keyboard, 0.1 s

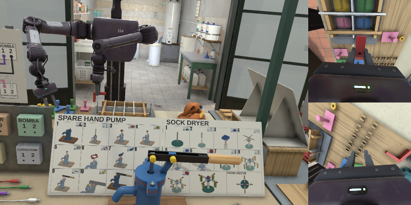R -514 527 1276, 31 95 4, -72 26 -64, 27. L -304 488 1456, -3 100 -1, 1 -1 -100, 26. Base. Camera 664, 3 34 94, 100 -8 0

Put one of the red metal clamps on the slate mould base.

R> a23 f7 s14 i1 e5 j3 L> a1 f4 w2 q1 x26
